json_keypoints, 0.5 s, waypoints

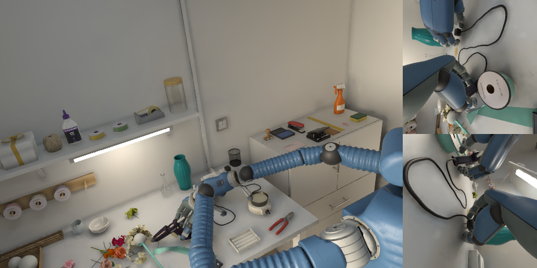R 849 409 32, 70 11 -70, 6 97 21, 54, tips 26 35 198, 37 115 200, 7 115 199, -22 116 194. L 668 627 39, 3 61 -79, -90 36 24, 50, tips 26 -37 198, 37 -112 199, 7 -113 200, -22 -114 194. Camera -441 898 1082, 84 -34 -43, -44 -89 -15
{"right": {"points": [765.0, 395.0, 116.6, 847.3, 372.8, 24.4, 851.5, 444.7, 40.3], "thumb": [26.1, 35.2, 198.1], "index": [36.8, 114.8, 199.8], "middle": [7.1, 114.8, 199.4], "ring": [-21.9, 116.0, 193.7]}, "left": {"points": [663.4, 554.3, 133.9, 636.0, 640.2, 47.3, 699.0, 614.7, 30.4], "thumb": [26.4, -36.6, 197.6], "index": [36.6, -112.3, 199.4], "middle": [7.3, -112.6, 199.7], "ring": [-21.8, -113.8, 193.7]}}

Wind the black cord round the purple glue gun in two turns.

{"right": {"points": [762.9, 393.5, 116.9, 845.3, 370.8, 24.8, 849.5, 443.5, 40.8], "thumb": [26.9, 34.2, 198.1], "index": [36.8, 114.8, 199.4], "middle": [7.1, 114.1, 198.6]}, "left": {"points": [664.2, 555.4, 133.8, 636.7, 641.3, 47.2, 699.9, 615.7, 30.2], "thumb": [26.6, -36.4, 197.6], "index": [37.6, -113.4, 200.5], "middle": [7.3, -112.2, 199.3], "ring": [-21.9, -113.7, 193.7]}}
